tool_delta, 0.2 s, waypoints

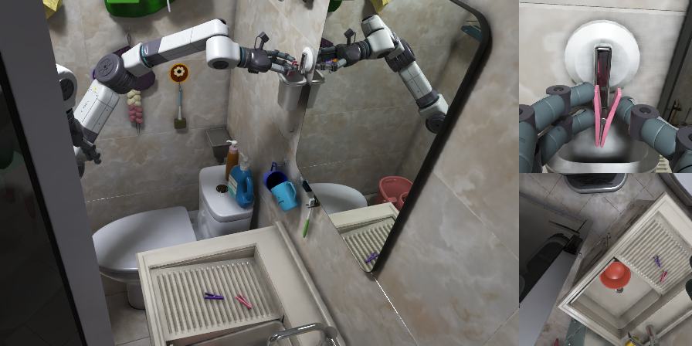R -353 695 741, 0 100 0, 42 0 91, 126, tips 0 -75 146, 12 74 147, -12 74 147. L 170 608 1223, 93 20 31, 32 0 -95, 14, tips 0 16 146, 12 -16 147, -12 -15 146. Camera 1348, 8 65 75, 99 -12 0

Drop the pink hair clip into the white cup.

R500500500 L497500500500500500486t500495498i500505499m500502499
